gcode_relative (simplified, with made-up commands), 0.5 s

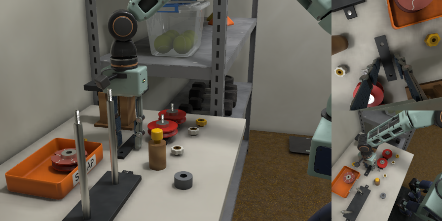R 529 163 27, 0 1 -100, 98 22 0, 42. Base. Camera 22 854 405, 47 -82 -34, -87 -49 -1

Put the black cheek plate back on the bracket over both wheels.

G91 G1 X0.0 Y-0.1 Z-1.8 A0.0 B0.0 C0.0 S16.8
